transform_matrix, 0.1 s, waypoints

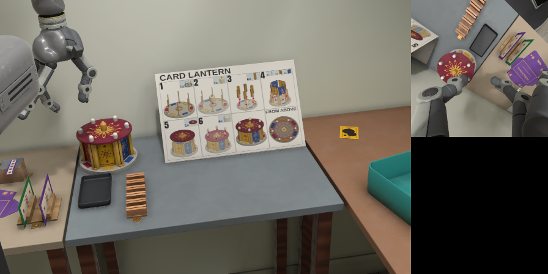R 582 48 225, 0 0 -100, -71 71 0, 50, tips 0 -38 176, 30 125 157, 0 35 178, -30 124 157. Camera -506 -407 688, 88 11 -46, 9 -99 -6
matrix: -0.705 -0.709 -0.001 0.582 -0.709 0.705 -0.001 0.048 0.001 0.000 -1.000 0.225; gripper: 0.050; thumb: 0.000 -0.038 0.176; index: 0.030 0.125 0.157; middle: 0.000 0.035 0.178; ring: -0.030 0.124 0.157

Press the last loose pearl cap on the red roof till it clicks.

done
